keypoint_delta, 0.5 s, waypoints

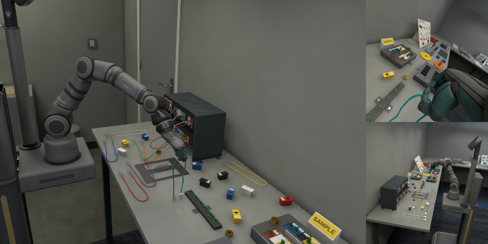R 21 483 880, 24 96 11, 44 -1 -90, 0, tips 15 31 90, 16 42 92, 6 38 52. Base. Camera 706, 2 36 93, 100 -5 0

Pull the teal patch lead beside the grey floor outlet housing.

R455460533499500501499501501t502514491i504486489m500500500
